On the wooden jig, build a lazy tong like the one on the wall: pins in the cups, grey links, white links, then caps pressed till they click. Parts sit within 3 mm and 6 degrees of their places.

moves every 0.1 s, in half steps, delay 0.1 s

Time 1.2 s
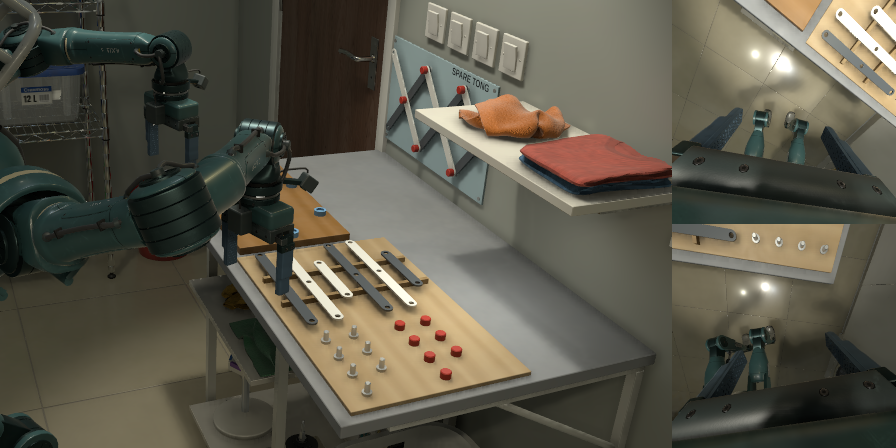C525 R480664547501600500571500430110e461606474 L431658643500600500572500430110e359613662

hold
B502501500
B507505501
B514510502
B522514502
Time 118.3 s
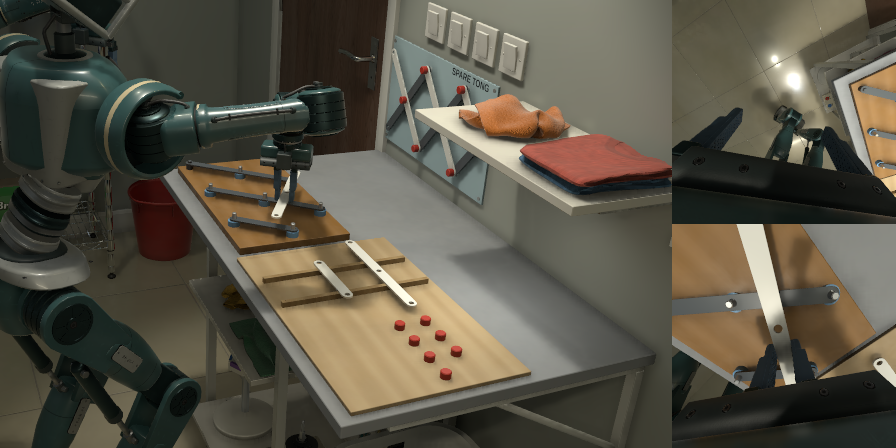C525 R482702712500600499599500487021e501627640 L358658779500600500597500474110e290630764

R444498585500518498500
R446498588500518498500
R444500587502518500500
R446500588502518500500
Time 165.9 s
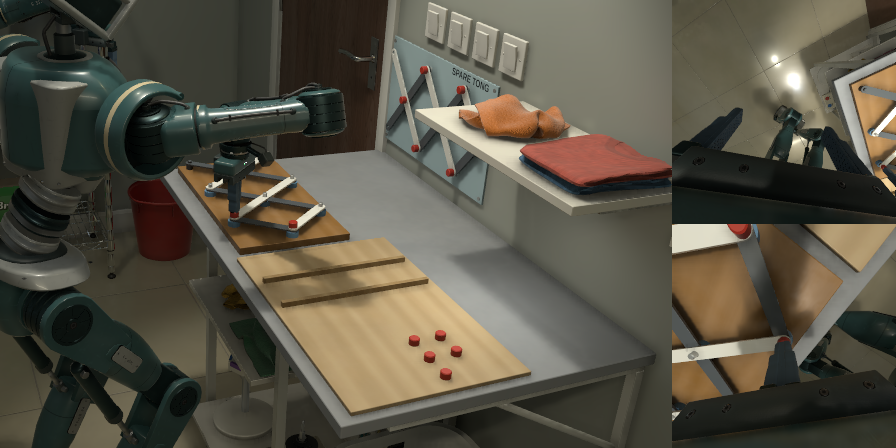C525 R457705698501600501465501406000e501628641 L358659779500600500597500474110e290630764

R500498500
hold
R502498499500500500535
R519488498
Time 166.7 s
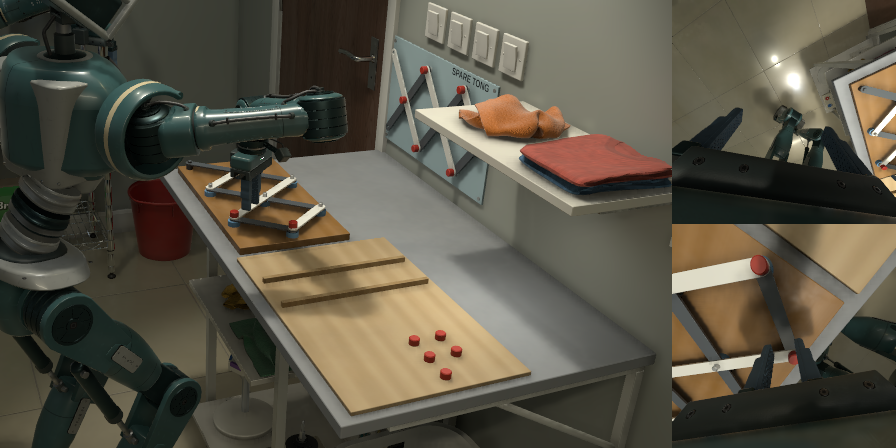C525 R468701697501600501462501407034e502627633 L358658778500600500597500474110e290630764

R596500470500516500500e495504435
R591502456500516500500
R587500447500516498500
R579500437499516498500
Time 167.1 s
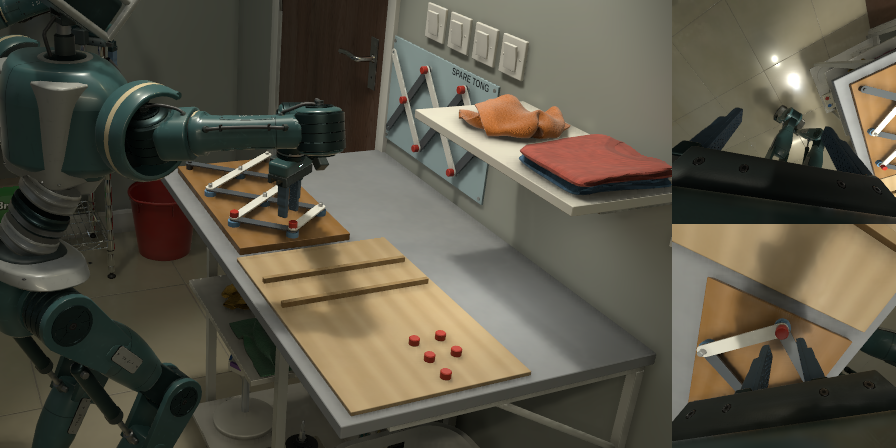C525 R489701689500600501452501413035e501628618 L358658779500600500597500474110e290631765

R572500431498516500500
R568500426500516500500
R565500421500518500500
R559500418500518500500
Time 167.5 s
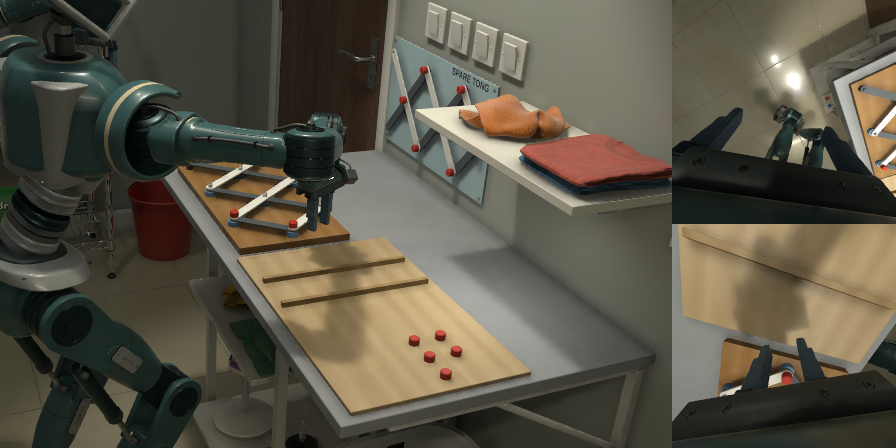C525 R506701673500600501441501419035e497633601 L358658779500600500597500474110e290630765

R556500415499516498500
R552500416499516498500
R550502413500516500500
R547502411500516500500
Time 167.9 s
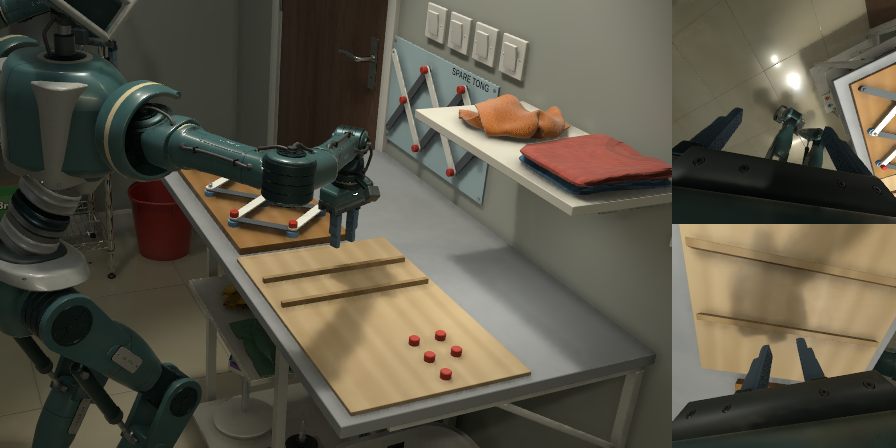C525 R518701654501600500431501428035e489639586 L358658779500600500597500474110e290631765

R545500408498516500500
R543500408498516500500
R545500410500518500500
R543500410500518500500e469520474
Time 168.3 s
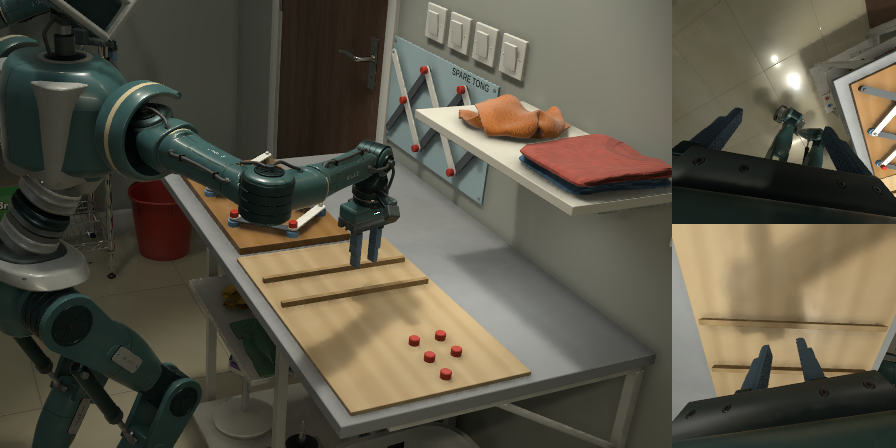C525 R528701633500600500422500437035e481643576 L358658779500600500597500474110e290631765

R543500408498516500500e474522479
R543502410498516500500
R543502408498516500500
R545500408499516498500
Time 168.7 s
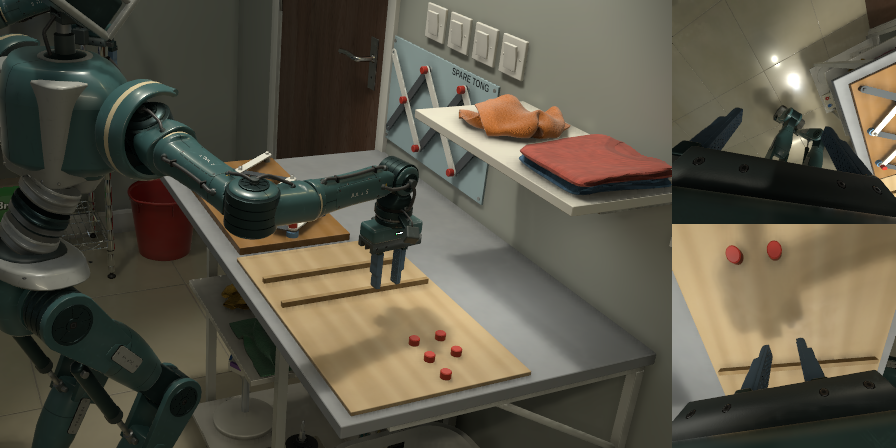C525 R538701613500600500415500448035e475646571 L358658778500600500597500474110e290630764

R545500408500516498500
R542510412500514500500
R537520423498508500500
R524528452498504500500
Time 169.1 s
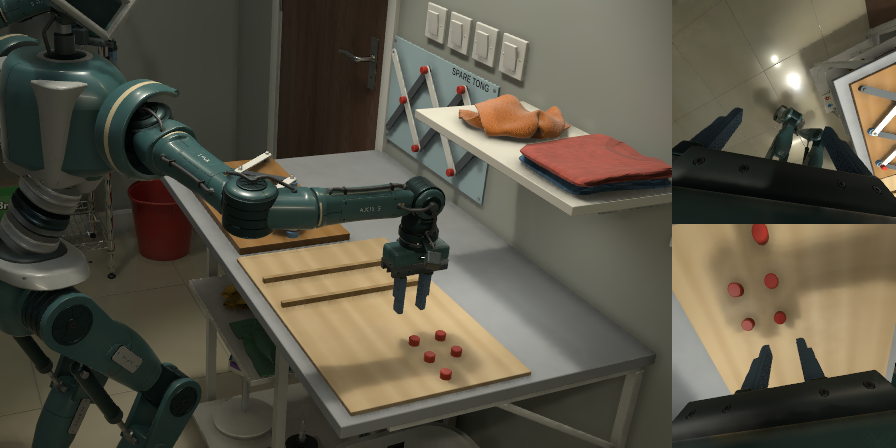C525 R547703592500600500409500458035e475646571 L358658778500600500597500474110e290630764

R509530480e507508506
R503520495e501510502
hold
hold
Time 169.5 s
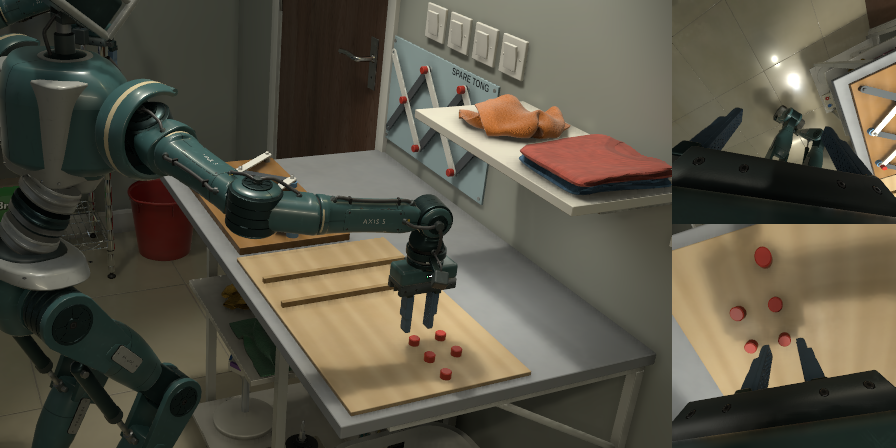C525 R550708588500600500409500459035e476647572 L358658778500600500597500474110e290630764

hold
hold
R500516500
R498532501
R500534502
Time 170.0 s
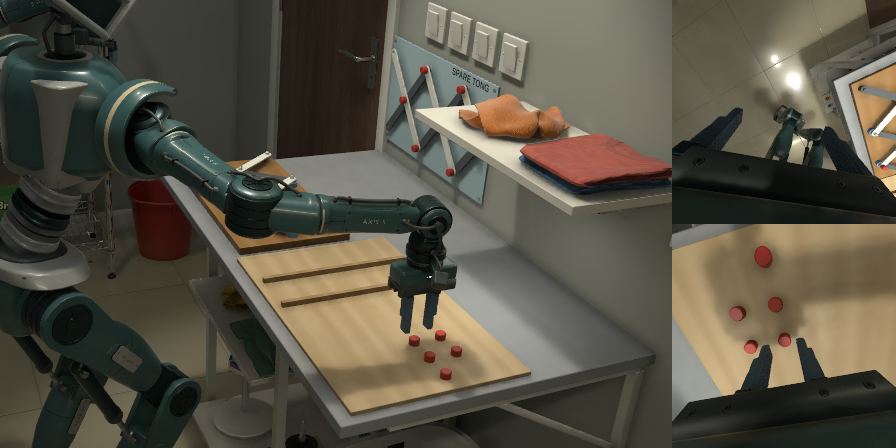C525 R549709588500600499409500459035e476647572 L358658779500600500597500474110e290630764

R500528500
R500516500
hold
R500500500
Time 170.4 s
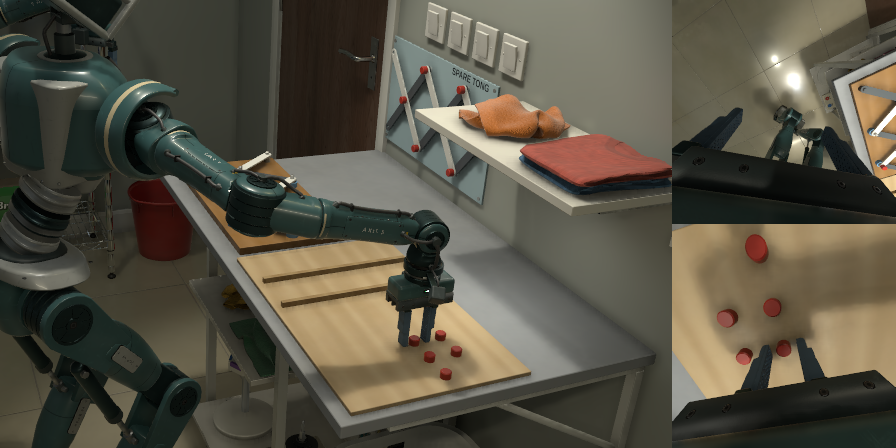C525 R549715588500600499409500458035e477646573 L358658778500600500597500474110e290630764

hold
R500500500500500500465
hold
hold
hold
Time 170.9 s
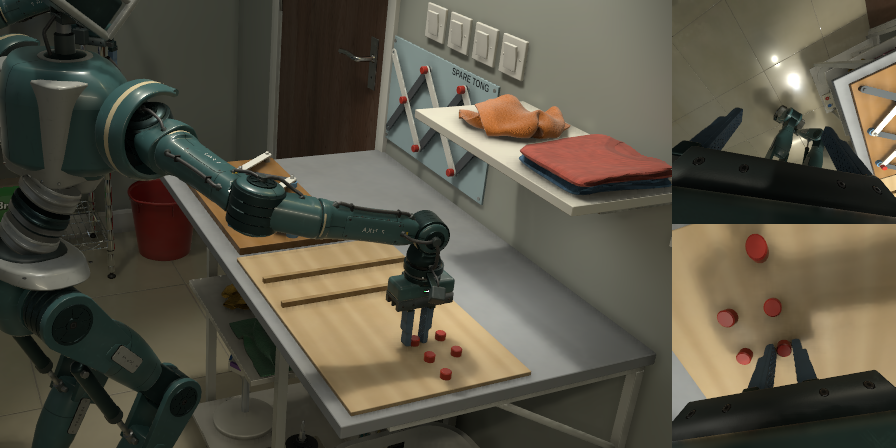C525 R549715588500600499409500458020e477646573 L358658778500600500597500474110e290630764

hold
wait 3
R500472500
R499444506
R488434530500494500500
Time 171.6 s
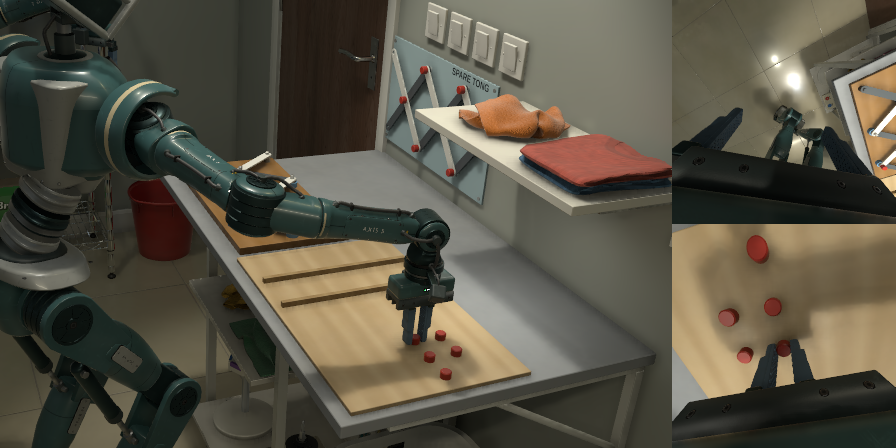C525 R549713588500600500409500458019e476646572 L358658778500600500597500474110e290630764

R479436559500486500500
R472458580500484500500
R469482593500484502500
R468496597500482502500
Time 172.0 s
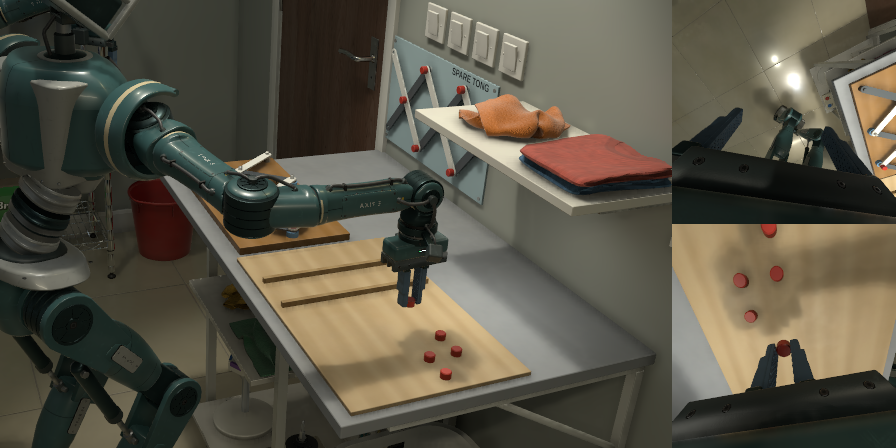C525 R545700600501600500413501451019e475646571 L358658778500600500597500474110e290630764

R467500599502482500500
R465502601502482500500
R465502601502482500500
R467500599502482500500
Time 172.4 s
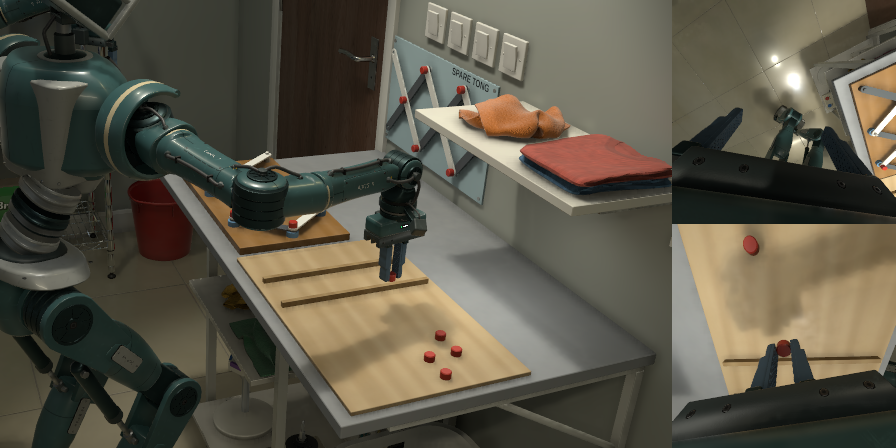C525 R538699622501600499420500440019e479643574 L358658778500600500597500474110e290630764

R468500597500482500500
R466500597500482500500
R466500597502482500500
R467498599502482500500
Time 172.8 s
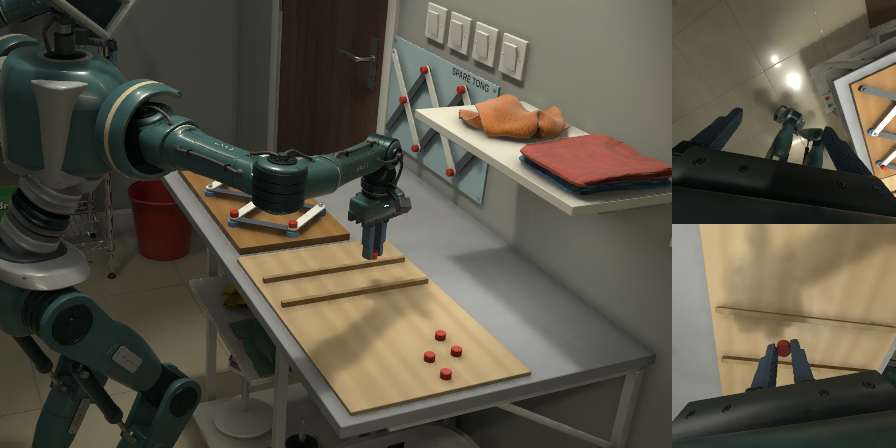C525 R530700644501600499429500429019e486639583 L358658779500600500597500474110e290630764

R468500597500484500500e540470565 Le500500498
R468500597500484500500
R469496600500482500500
R467500599501482502500
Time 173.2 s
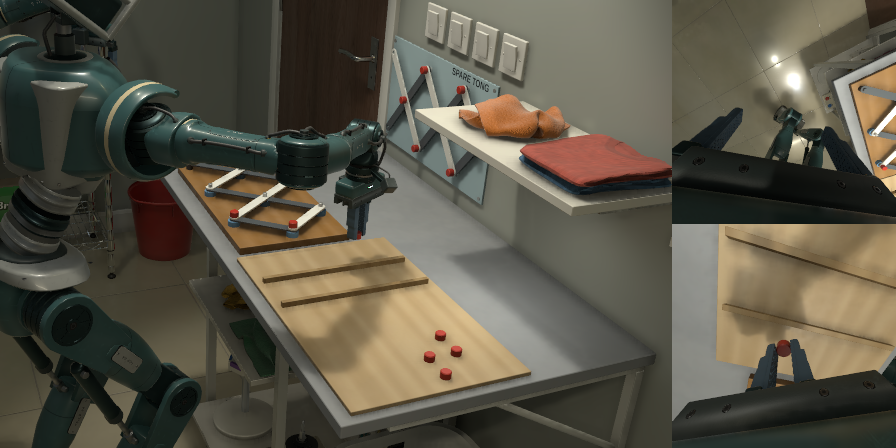C525 R523699666501600500440500420019e495634597 L358658779500600500597500474110e290630764

R468500597502482500500
R467500599500482500500
R467500599500482500500
R468500597502482500500
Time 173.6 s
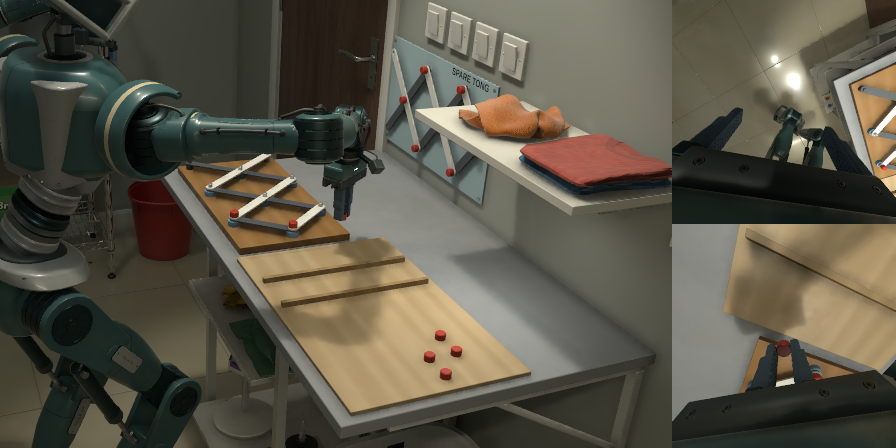C525 R515699688500600500451500413019e501629616 L358658778500600500597500474110e290630764

R468500597502482500500e502486591
R468502597500486498500
R472506588500490498500
R481514561
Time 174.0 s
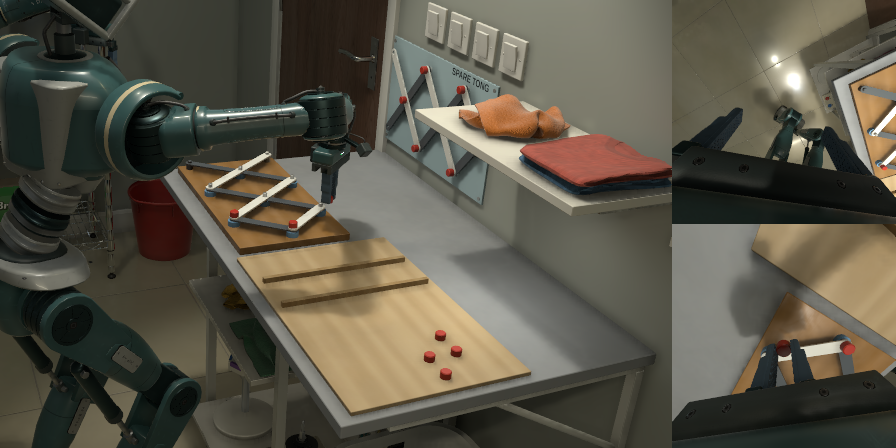C525 R508699710501600500463500407019e501627637 L358658779500600500597500474110e290630764

R489516536
R494510515
hold
hold
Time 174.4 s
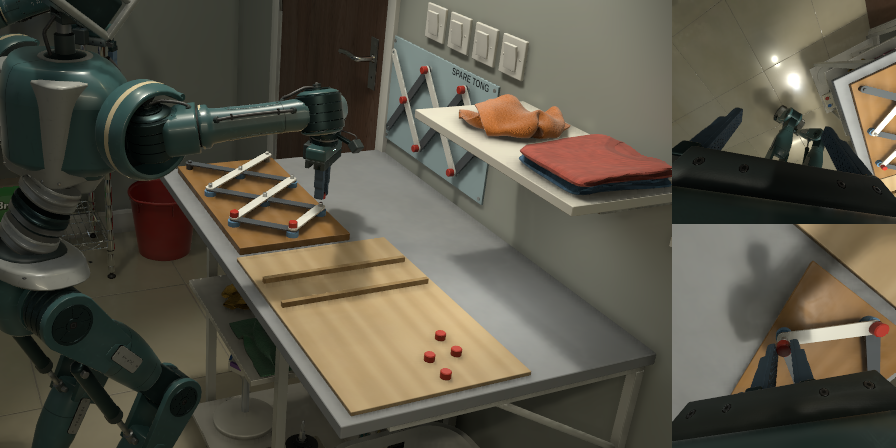C525 R504702720501600500465500406019e500629647 L358658779500600500597500474110e290630764

hold
hold
hold
R500510500
R500520500
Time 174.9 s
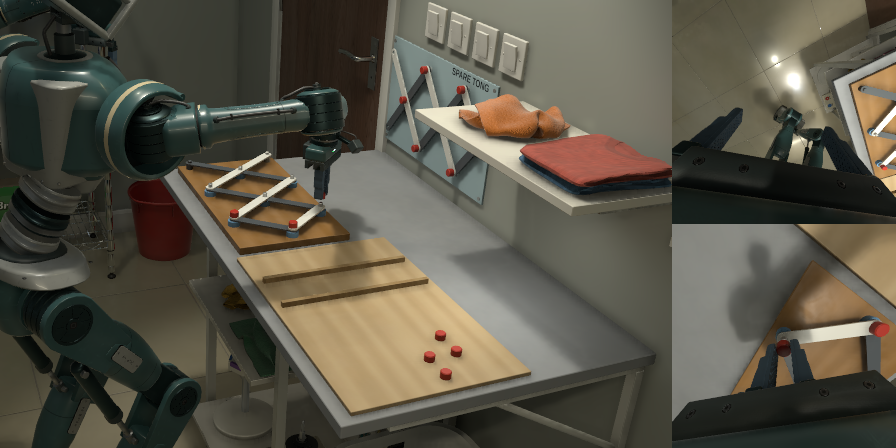C525 R504702720501600500465501406019e500629646 L358658778500600500597500474110e290630764

R500522500
R502518500
hold
hold
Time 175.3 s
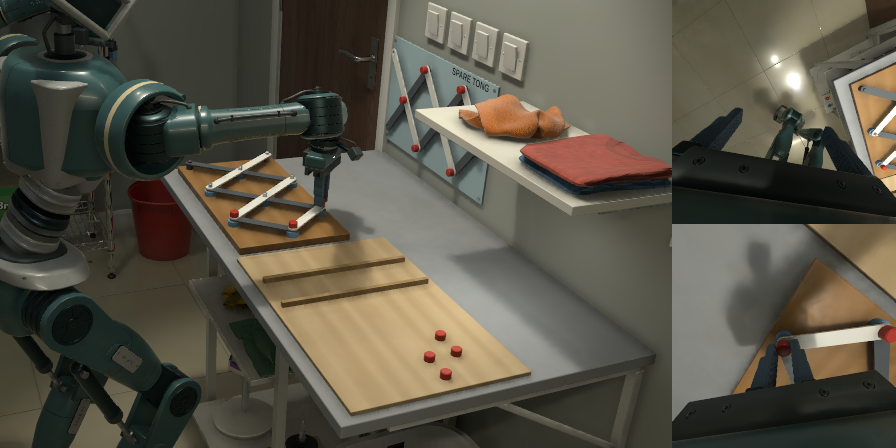C525 R505707720501600500465500406019e500631647 L358658778500600500597500474110e290630764

hold
R500500500500500500510
hold
hold
hold
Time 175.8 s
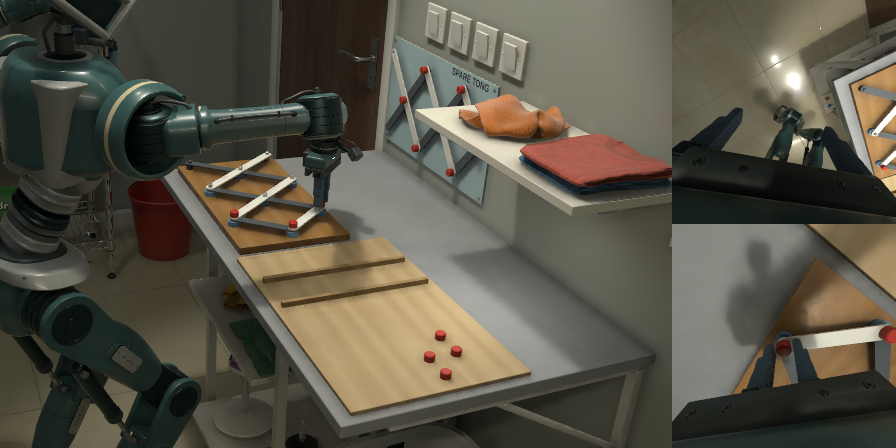C525 R505707720501600500465501406029e500631647 L358658778500600500597500474110e290630764

R500492500
R500478500
R500476500500500500471
hold
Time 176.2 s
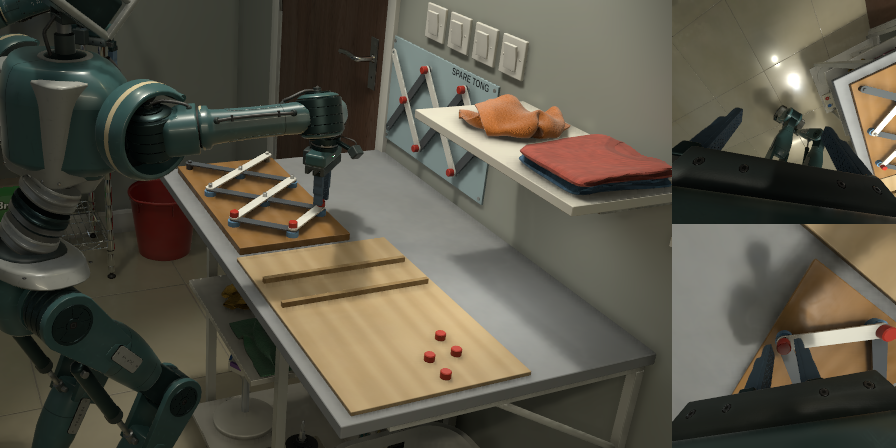C525 R505705719501600500465500406029e500630647 L358658779500600500597500474110e290630764

R500498500
hold
hold
hold
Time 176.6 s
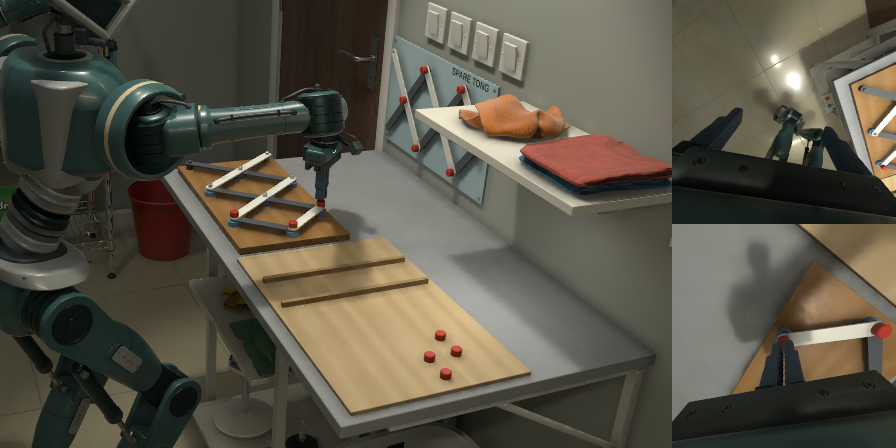C525 R505703719501600500465500406000e500630646 L358658778500600500597500474110e290630764

R500504500
R500514500
R500520500
R500524500
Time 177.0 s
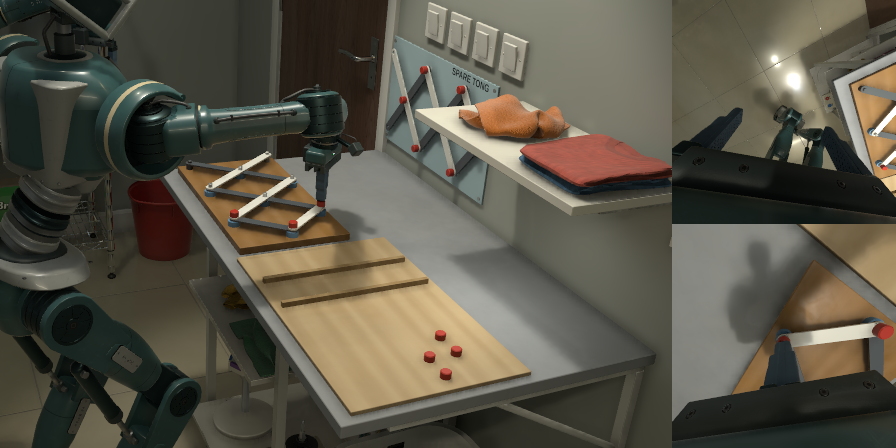C525 R505705719501600500465500406000e500631647 L358658778500600500597500474110e290630764

R500532500
R500536500e499508504
R500538498
hold
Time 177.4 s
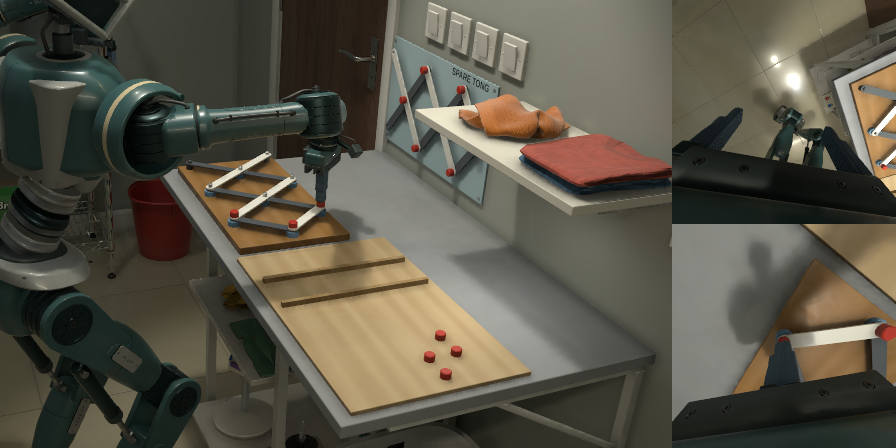C525 R505705720502600501465501406000e500631647 L358658778500600500597500474110e290630764

R500526498
R500504498
R500494500
R500494500
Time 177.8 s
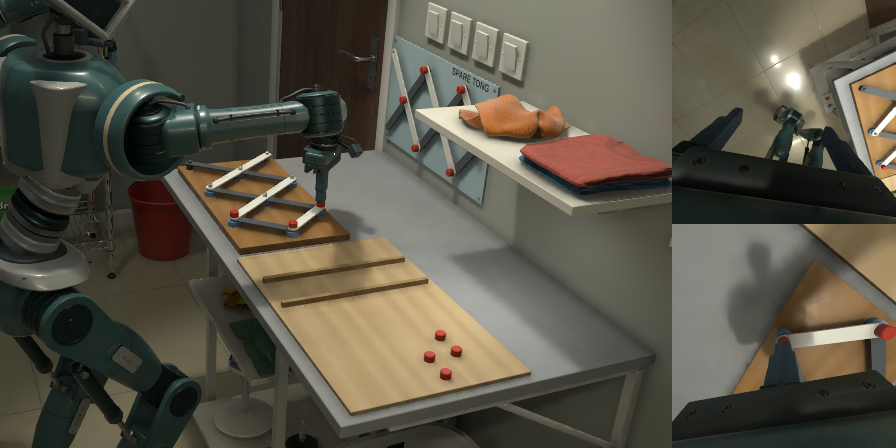C525 R504705719501600500465500406000e500630647 L358658778500600500597500474110e290630764

hold
hold
hold
R509488482500500500535
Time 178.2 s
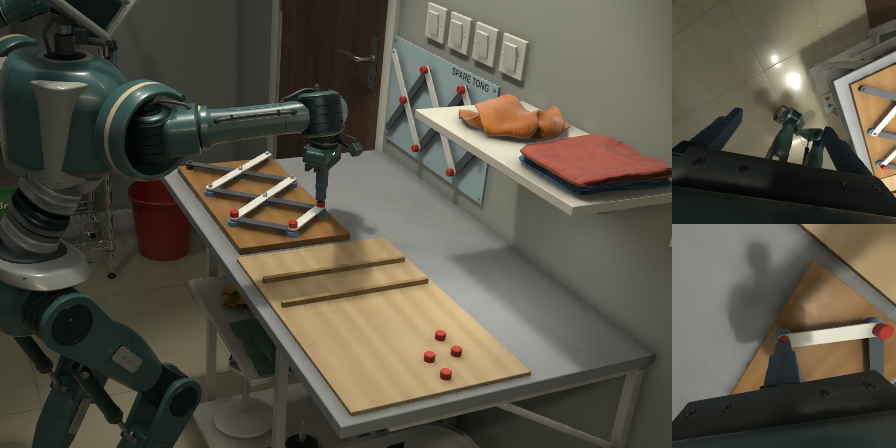C525 R505704719501600500465500406000e500630647 L358658779500600500597500474110e290630764

R519480457
R532484430500506500500
R540494411500514500500e506496415
R542500403500518500500e502498410
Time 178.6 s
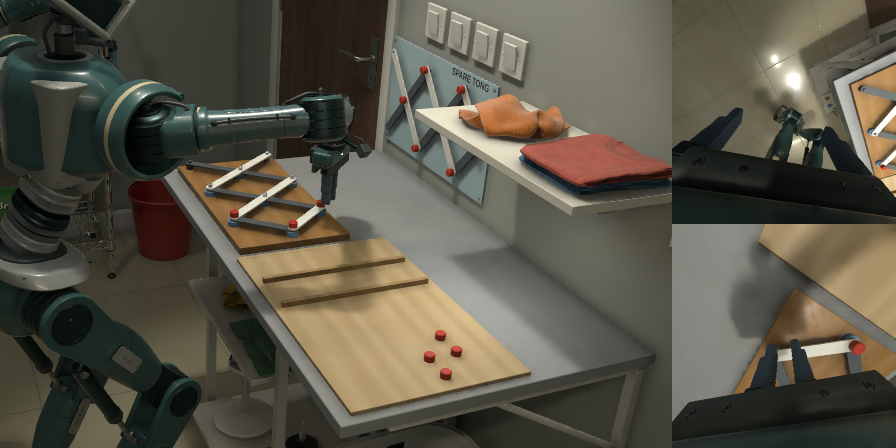C525 R510701708501600500462501408025e501629637 L358658779500600500597500474110e290630764

R543500401500520500500e496502408
R545500402500520502500
R545500402500520502500
R542502403498518500500
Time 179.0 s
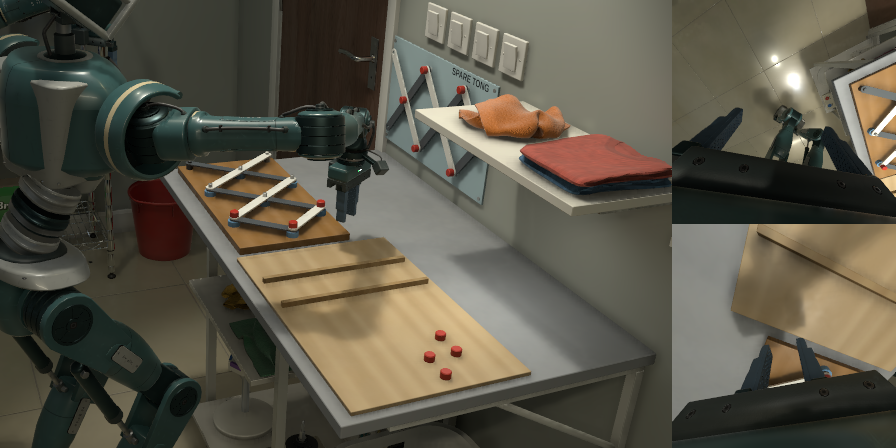C525 R520701686500600501448501414035e501630617 L358658778500600500597500474110e290630764

R542502403498518500500
R544500404500520500500
R547500402500520500500
R544500404500518500500
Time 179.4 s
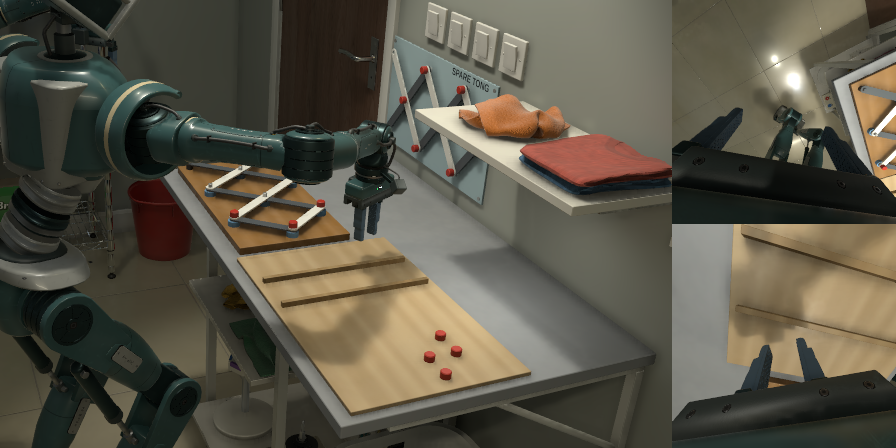C525 R530701664501600500436501423035e496634600 L358658779500600500597500474110e290630764

R544500404498518500500
R545500402498520500500
R545500402500520500500
R544500404500520500500
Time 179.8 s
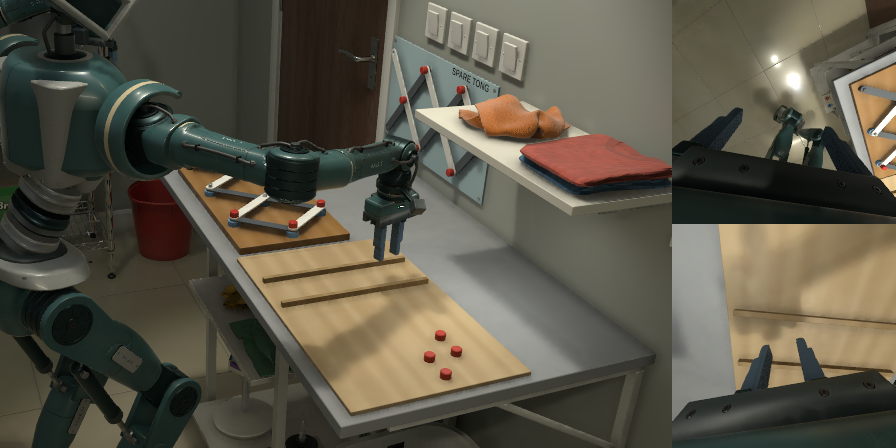C525 R540701642500600500425500433035e490638588 L358658779500600500597500474110e290630764

R545500402498520500500
R545500402498518500500
R545502402498518500500
R545502400500520500500
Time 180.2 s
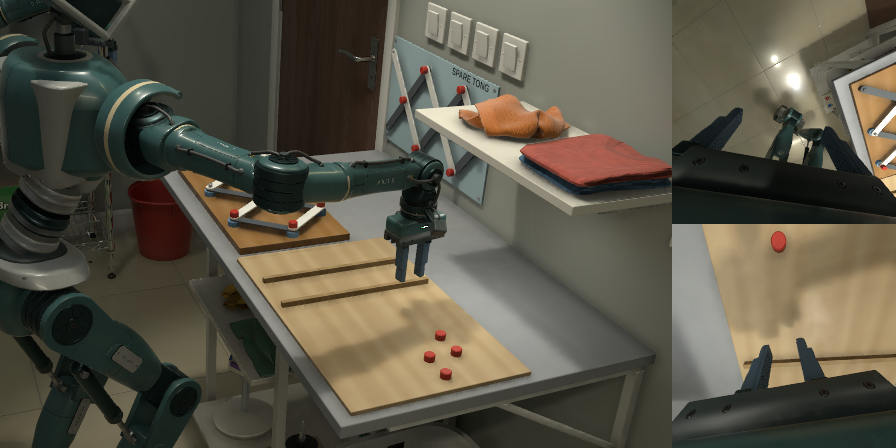C525 R550701620500600500416500445035e486640582 L358658778500600500597500474110e290630764

R546502404500520498500
R543508408499516498500
R539518415498512500500
R526528445
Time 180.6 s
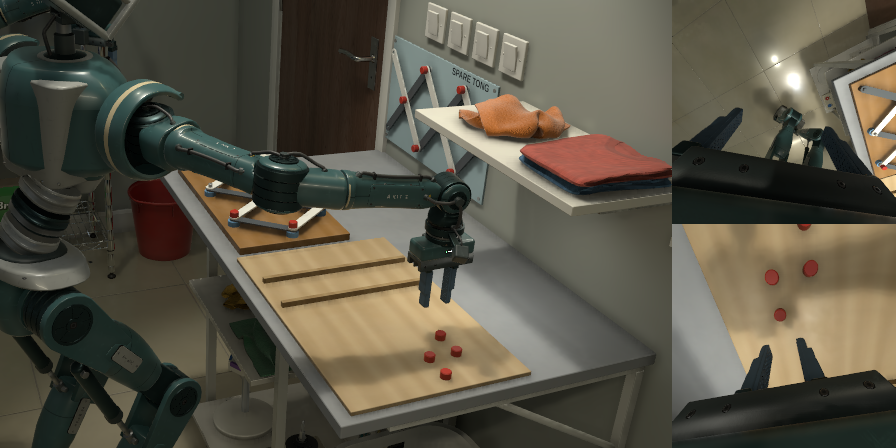C525 R559702599500600500410500457035e486640582 L358658778500600500597500474110e290630764

R512532474
R504520493
hold
hold
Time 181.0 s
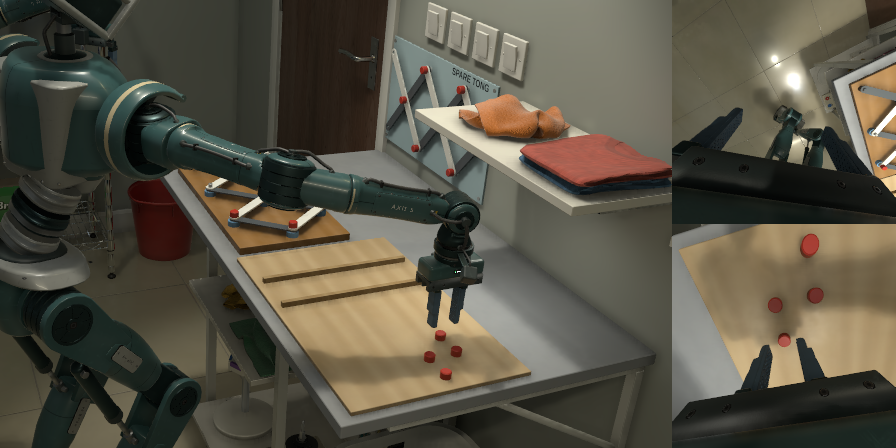C525 R562708594500600500409500458035e488640585 L358658778500600500597500474110e290630764

hold
hold
R500518502
R500534502
R500536500
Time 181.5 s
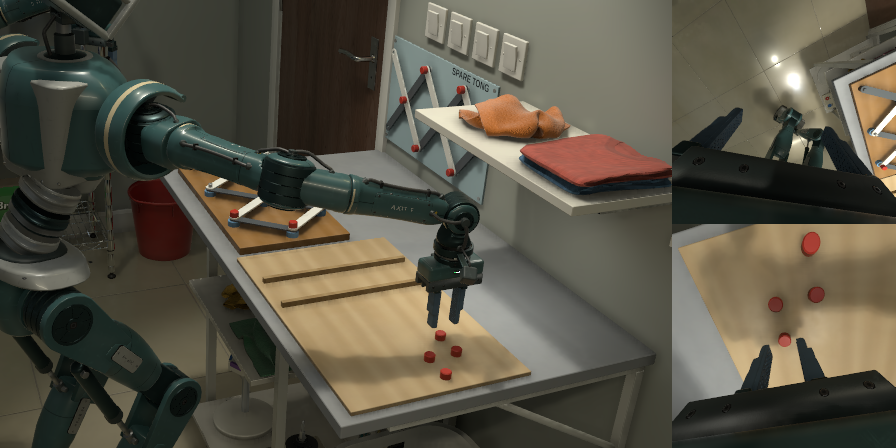C525 R562709594500600500409500458035e488640585 L358658778500600500597500474110e290630764

R498528500
R498516500
hold
hold
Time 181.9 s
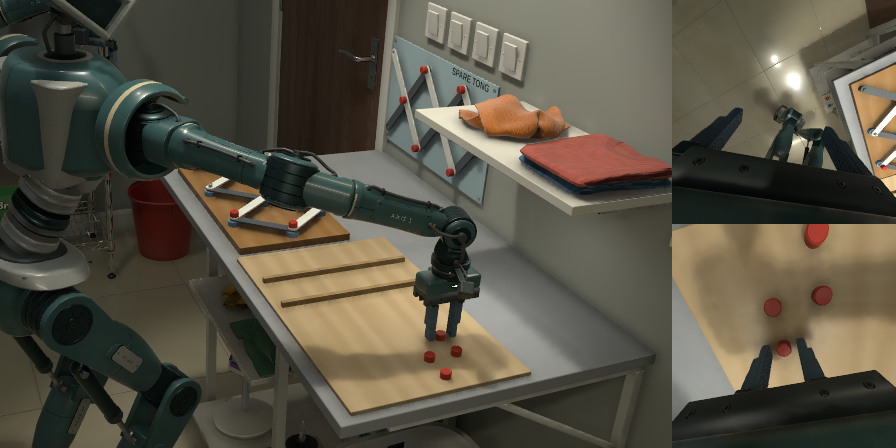C525 R562715594500600499409500458035e489641587 L358658778500600500597500474110e290630764

hold
R500500500500502500465
hold
hold
hold
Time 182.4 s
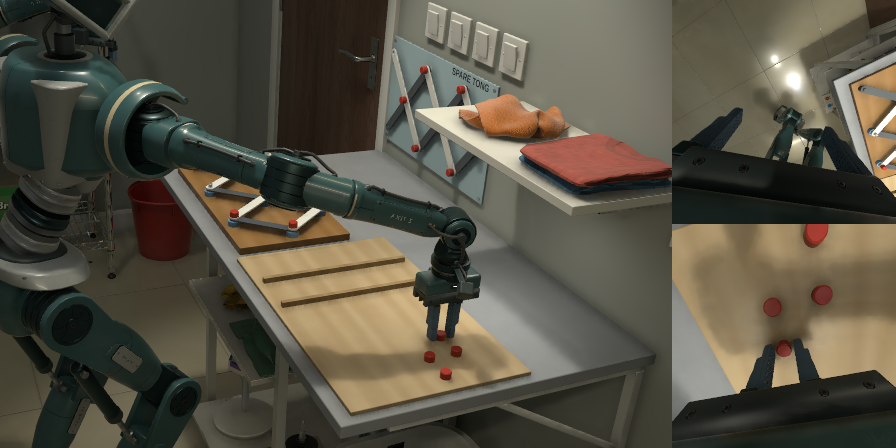C525 R562715594500600499409500459023e489641587 L358658778500600500597500474110e290630764

hold
hold
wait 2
R500472500
R497444505500498500500
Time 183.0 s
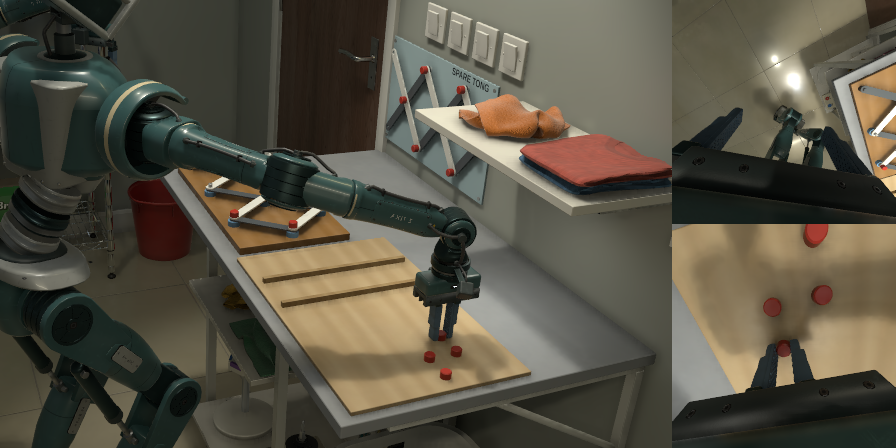C525 R562715594500600499409500459019e489641587 L358658778500600500597500474110e290630764

R481434526500494500500
R467438552500490500500
R454458571500488500500
R445482581500486500500
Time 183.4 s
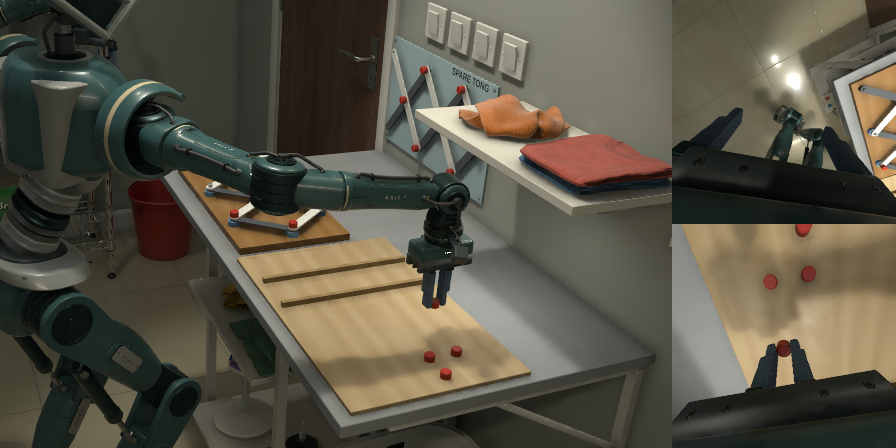C525 R557701602501600500411501454019e485640581 L358658778500600500597500474110e290630764

R442496587501484502500
R441502589501484502500
R441502589501484502500
R441500589502484500500
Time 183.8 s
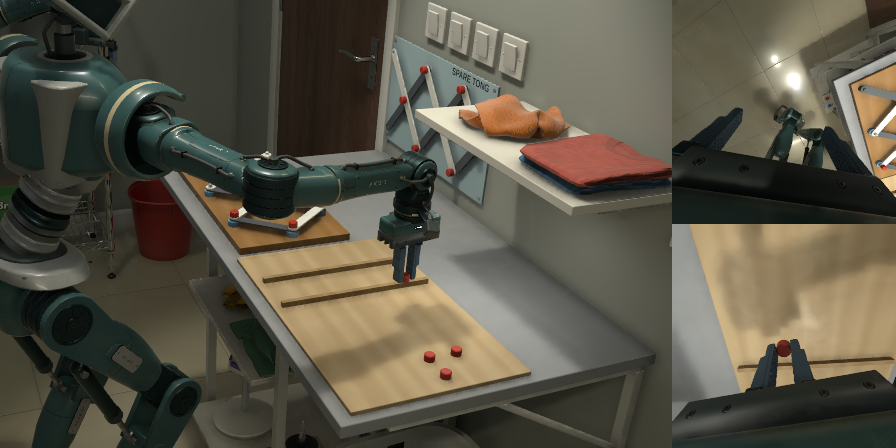C525 R544700621501600499417500444019e482640577 L358658778500600500597500474110e290630764

R442500587500484500500
R442502587500486502500
R441502589501486502500
R442500587502484500500
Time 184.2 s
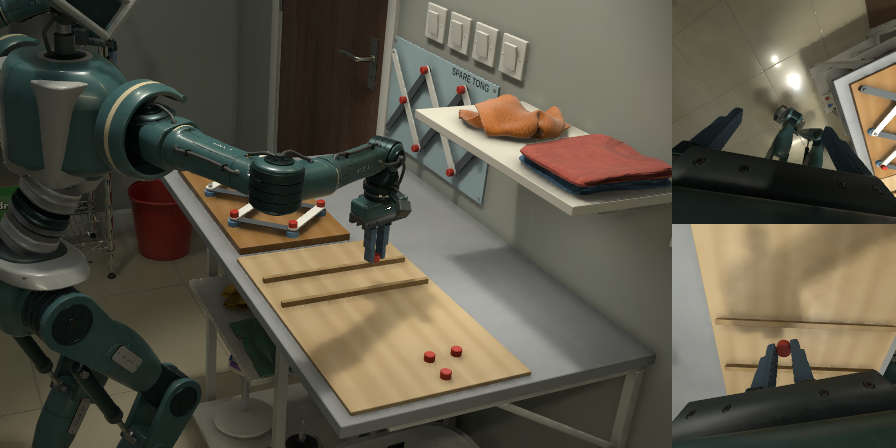C525 R531700641501600499425500434019e484640580 L358658779500600500597500474110e290630764

R442500587500484500500
R442500587500484502500
R442500585500484502500e533484551 Le500500498
R444500585502486500500
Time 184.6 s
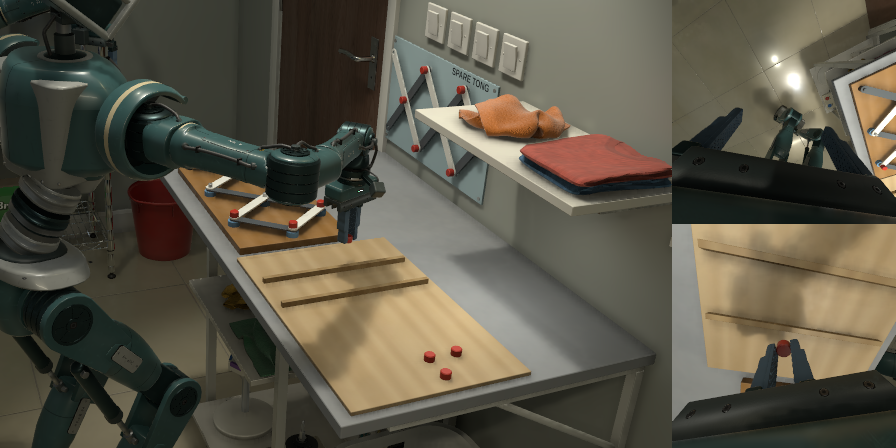C525 R517700660500600499433500425019e491639588 L358658779500600500597500474110e290630764

R444498587502486499500
R442502585500484500500
R444500585500484500500
R442500587501484502500
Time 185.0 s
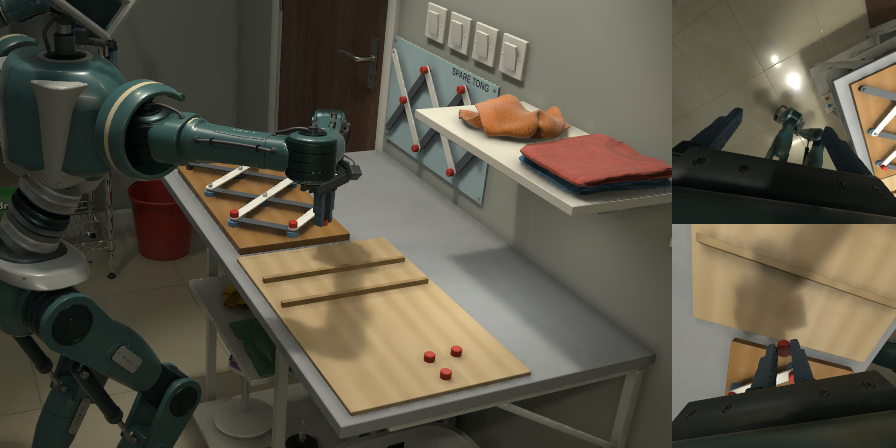C525 R505700679501600500443501418019e497635603 L358658778500600500597500474110e290630764

R444500585501486502500e519488589
R444500585500486500500e514482594
R443500589500484498500
R444500587500484500500
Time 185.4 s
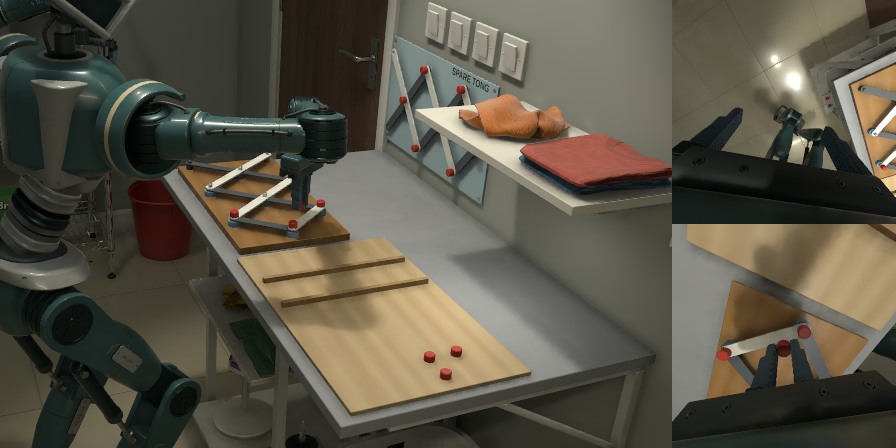C525 R491700699501600500453500412019e502632623 L358658778500600500597500474110e290630764

R444500585502484500500
R444500587502484500500
R444502585502488500500e481494596
R448506578500494500500e477496587
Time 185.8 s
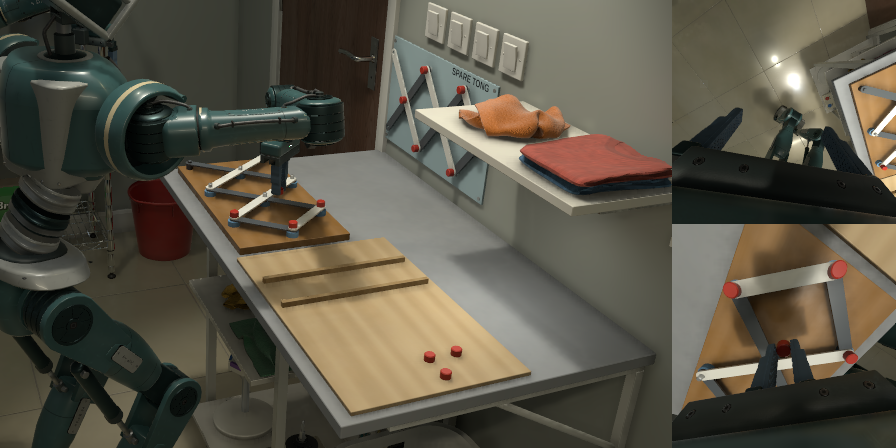C525 R478700718501600500464500407019e501632645 L358658778500600500597500474110e290630764

R464510555
R480516530502498500500
R493512513
hold
